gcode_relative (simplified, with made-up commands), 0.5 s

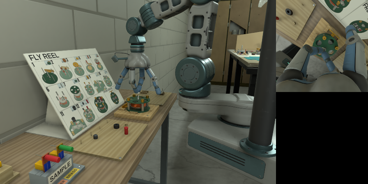R 440 164 108, 0 1 -100, 41 -91 -1, 1, tips 0 -9 156, 100 0 155, 0 11 156, -98 0 156. Base. Camera -233 713 317, 75 -62 -25, -64 -77 -1

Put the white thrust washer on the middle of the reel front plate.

G91 G1 X6.8 Y-10.0 Z-0.4 A0.0 B0.0 C0.0 S0.0
